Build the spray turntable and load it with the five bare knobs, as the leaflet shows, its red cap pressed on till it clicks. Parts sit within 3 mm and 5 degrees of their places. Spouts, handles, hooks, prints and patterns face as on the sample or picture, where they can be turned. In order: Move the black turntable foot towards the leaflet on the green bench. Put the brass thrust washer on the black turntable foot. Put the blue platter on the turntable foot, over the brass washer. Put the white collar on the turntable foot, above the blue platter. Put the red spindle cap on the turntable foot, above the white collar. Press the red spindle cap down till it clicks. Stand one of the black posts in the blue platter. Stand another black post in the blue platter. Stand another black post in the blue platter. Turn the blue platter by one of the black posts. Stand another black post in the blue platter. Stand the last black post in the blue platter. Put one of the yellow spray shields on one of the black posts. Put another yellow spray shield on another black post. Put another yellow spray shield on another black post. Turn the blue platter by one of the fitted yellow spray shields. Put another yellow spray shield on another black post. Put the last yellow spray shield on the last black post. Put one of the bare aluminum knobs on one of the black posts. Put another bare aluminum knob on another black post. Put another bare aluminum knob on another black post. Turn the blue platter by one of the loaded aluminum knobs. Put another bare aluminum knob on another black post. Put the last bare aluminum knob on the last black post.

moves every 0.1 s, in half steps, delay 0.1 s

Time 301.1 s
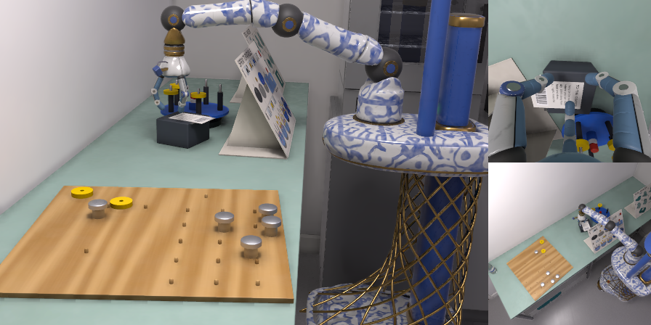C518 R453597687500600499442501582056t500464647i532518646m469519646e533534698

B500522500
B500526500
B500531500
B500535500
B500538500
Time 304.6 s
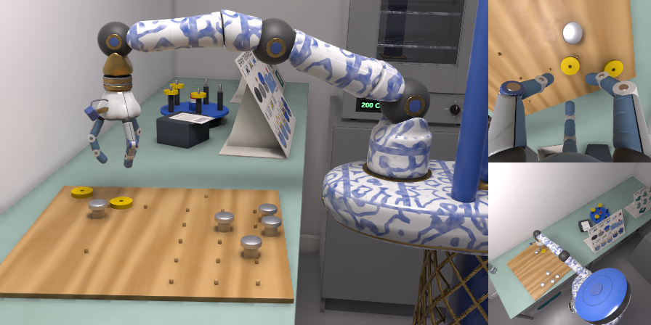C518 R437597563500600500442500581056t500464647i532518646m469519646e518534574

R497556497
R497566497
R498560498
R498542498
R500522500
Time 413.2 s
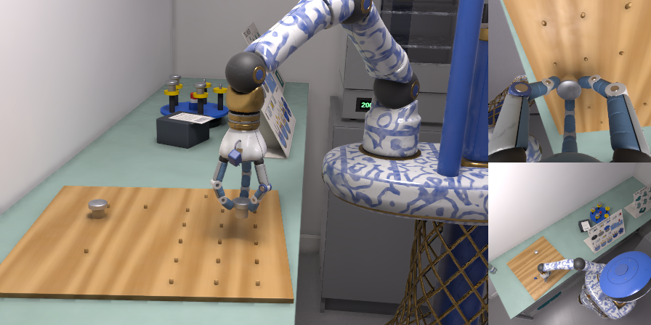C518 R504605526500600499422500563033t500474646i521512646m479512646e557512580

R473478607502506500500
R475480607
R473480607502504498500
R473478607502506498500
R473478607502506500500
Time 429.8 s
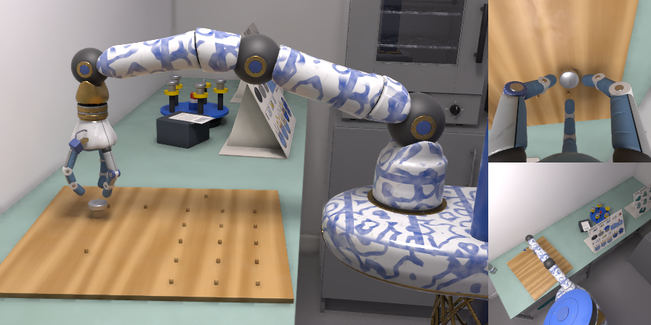C518 R427609545499600500420500560047t500468647i527515647m472516646e509539541

R500532500
R500526500
R502522500
R500518500
R500508500
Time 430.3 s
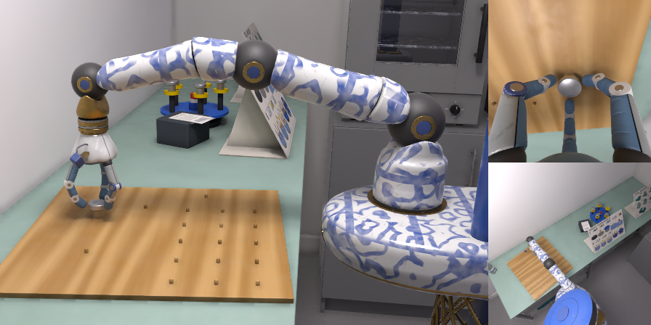C518 R428617545500600500420500560047t500468647i527515647m472516646e508542541

hold
hold
R500500500
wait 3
Rt500505500i495498500m504498500
hold
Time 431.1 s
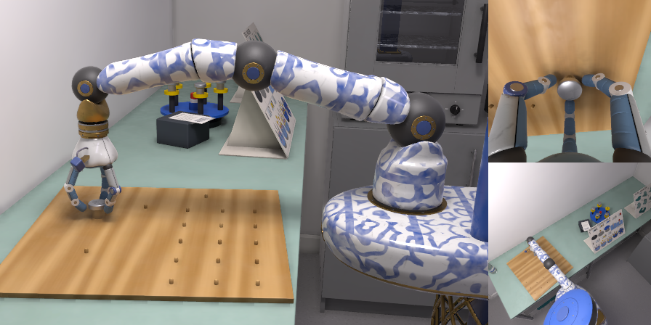C518 R428618545500600500420500560046t500469647i526515647m473516646e508542541

Rt500505500i496497500m504498500
Rt500505500i496497500m504498500
Rt500505500i496497500m504498500
Rt500499500i499500500m504497500
Rt500503499i495497498m504497499
Rt500507497i490494495m508495496
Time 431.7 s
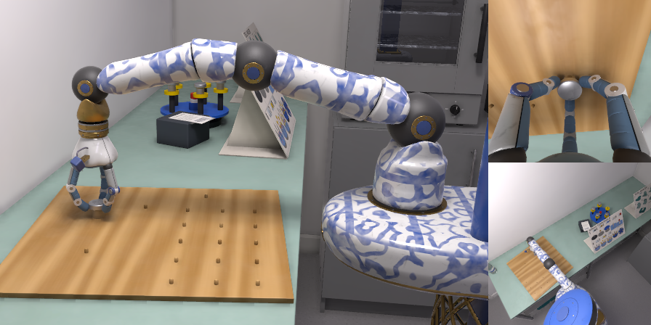C518 R428618545500600500420500560036t500474647i522513647m477514647e508542541

Rt500510496i488493494m510495495
Rt500508497i491495496m508496496
hold
Rt500507498
hold
hold
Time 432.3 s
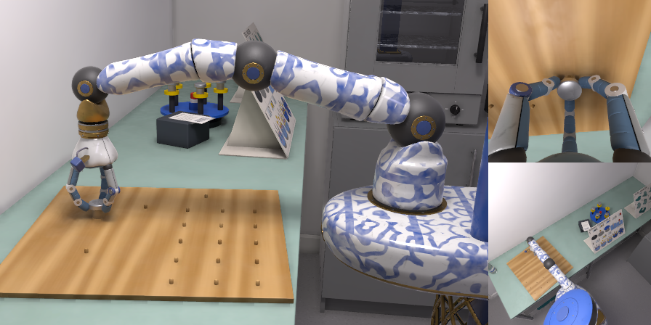C518 R428618545500600500420500560034t500475646i521512646m478513646e508542541

R500484500
R502468502
R506452511
R509440523
R519430545t500508497i490493496m510495497
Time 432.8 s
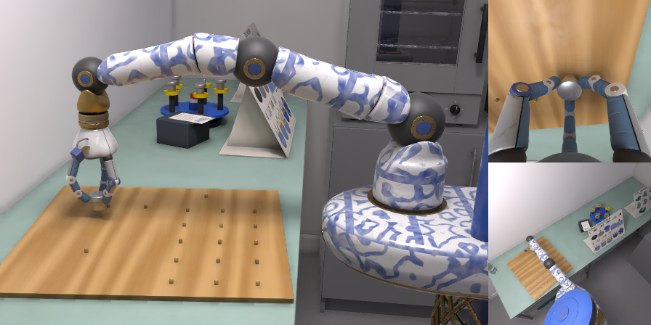C518 R428610547500600500420500560034t500475647i521512646m478513646e509537543

R527428565t500509496i489492495m511494496
R531428574t500510496i488492495m512494495
R531428576m511494495
R533428577
R533428577
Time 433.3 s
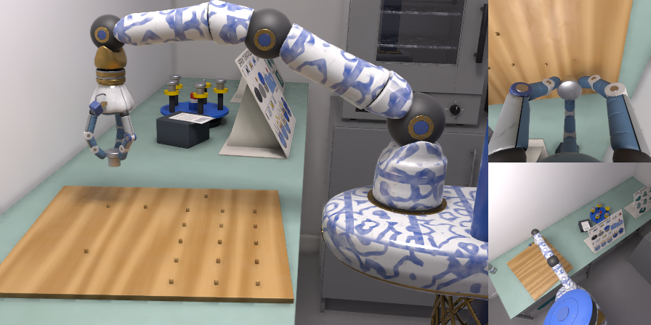C518 R435592563500600500420500560034t500475646i521512646m478513646e515527550

R531430574
R528434569
R523448556
R518464541500498500500
R510480521
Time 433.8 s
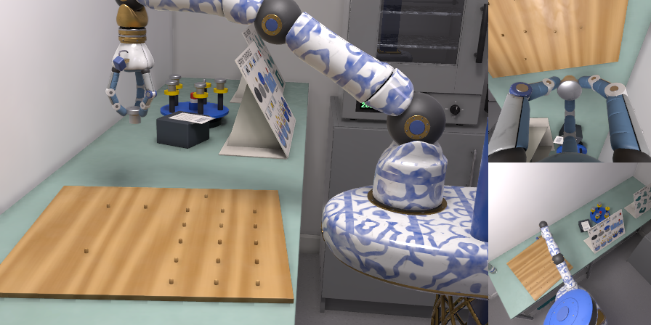C518 R442574582500600500420500560034t500475646i521512647m478513646e520522559

hold
hold
hold
R500500500
hold
hold
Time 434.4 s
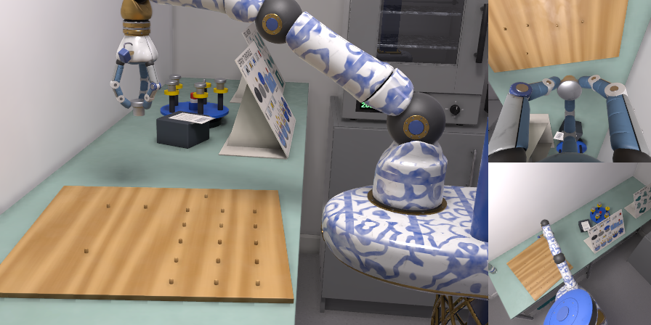C518 R443571585500600500420500560034t500475646i521512647m478513646e520522561

B500496500
B500492500
B500487500
B500483500
B500478500
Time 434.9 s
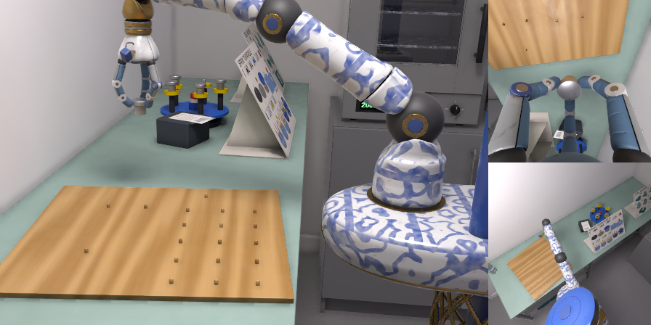C518 R444571589500600500420500560034t500475646i521512647m478513646e520522564

B500474500
B500470500
B500467500
B500463500
B500460500
